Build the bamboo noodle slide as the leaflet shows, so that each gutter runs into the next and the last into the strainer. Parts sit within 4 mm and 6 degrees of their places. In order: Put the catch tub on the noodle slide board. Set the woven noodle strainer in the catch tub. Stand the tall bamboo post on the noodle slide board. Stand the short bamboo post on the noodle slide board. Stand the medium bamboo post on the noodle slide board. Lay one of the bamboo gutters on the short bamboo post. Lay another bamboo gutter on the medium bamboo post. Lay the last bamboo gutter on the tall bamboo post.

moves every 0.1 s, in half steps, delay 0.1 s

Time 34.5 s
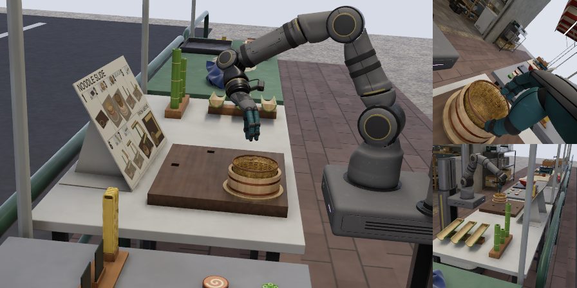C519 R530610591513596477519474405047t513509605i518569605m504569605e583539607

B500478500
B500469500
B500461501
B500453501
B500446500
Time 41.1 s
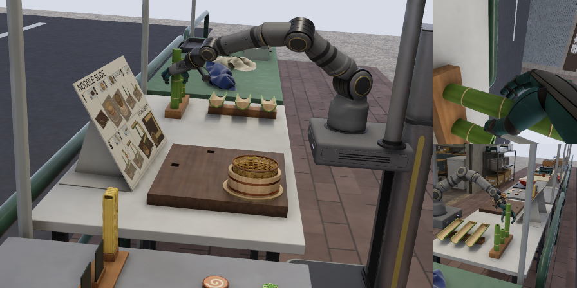C519 R471615756492571570401500489048t513509605i518569605m504569605e570558698

hold
Rt501512500i500489500m500488500
hold
Ri500490500m500490500
hold
Rt501504499i500496500m500498500
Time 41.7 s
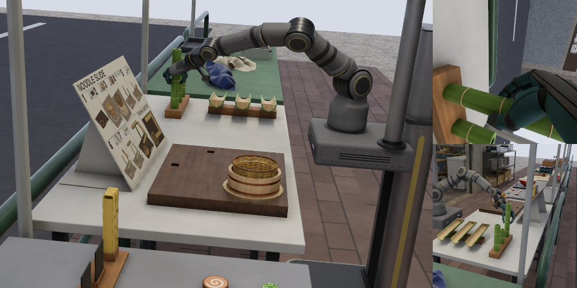C519 R471615756492571570401500489028t514518605i518560606m504559605e570559698

Rt501506499i500494500m500497500
Rt501508498i500493499
Rt501510498i499492498m500496499
Rt501512498i499491498
Rt500513497i499491497m500496498
hold
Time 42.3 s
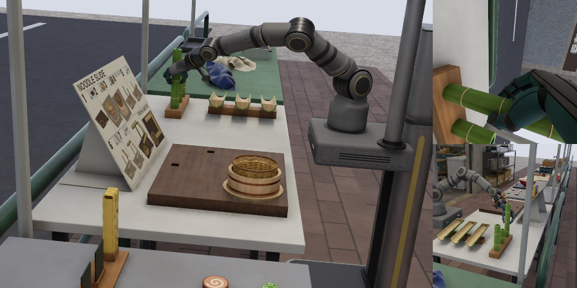C519 R471615756492571570401500489026t514519605i517558606m503558606e570559698

hold
R500482502
R500466502
R500450502
R500448500
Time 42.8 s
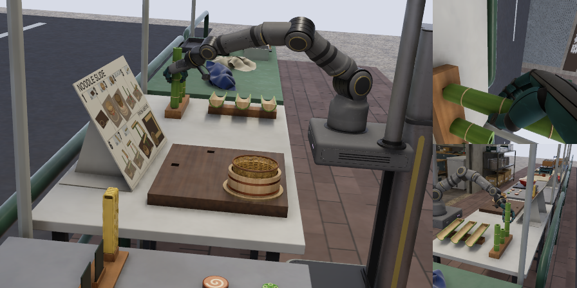C519 R471613756492571570401500489026t514519605i517558605m503557605e570558698

R500460500
hold
hold
hold
hold
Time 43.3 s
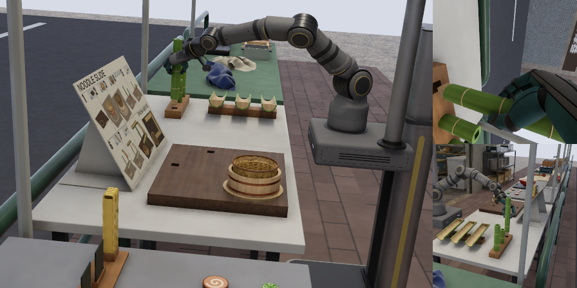C519 R471606756492571570401500489026t514519605i517558605m503557605e572556699

R503480488500496500500
R504460472500490500500
R510452437500480500500
R514460407500470500500
R515476381500464498500
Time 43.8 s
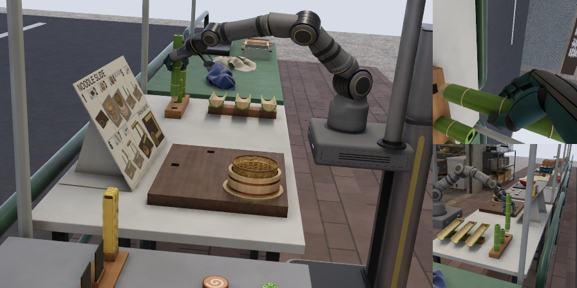C519 R471601752488571570401500484026t514519605i517558605m503557605e575552699

R518488371498460498500
R517496365498458498500
R519500365498458500500
R519500365498458500500
R518502367498458500500
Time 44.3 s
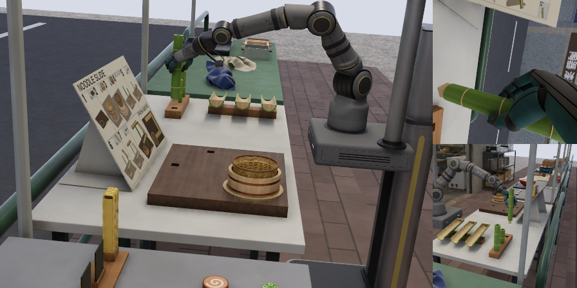C519 R473598724470571564410501456026t514519605i517558605m503557605e585544697

R516500366498456498500
R516500366500456498500
R516500366500458498500
R516500366498458500500
R516500368498458500500
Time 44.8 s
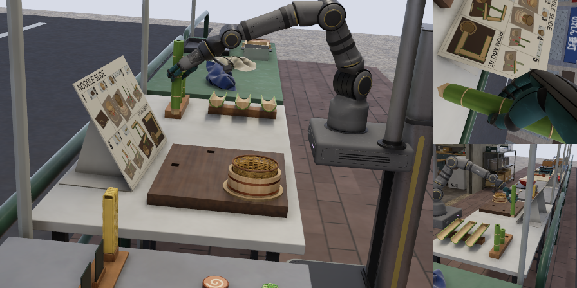C519 R476599695452571551428502431026t514519605i517558605m503557605e590541698

R516500368498456500500
R516500368500456500500
R516500368498458498500e480512496
R516500368498458498500e475518491
R516500368498458500500
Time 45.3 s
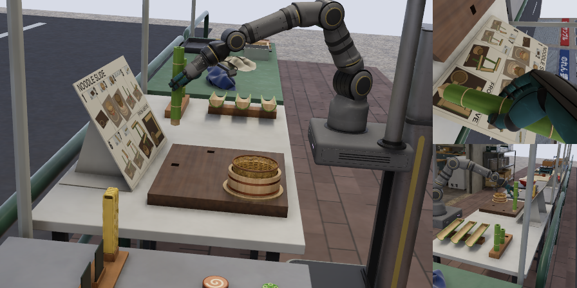C519 R478599666439571534453502412026t514519605i517558605m503557605e588542699

R516500368498456500500
R516500368500456500500
R514500370500456500500
R514502370500458500500
R513508374498458500500
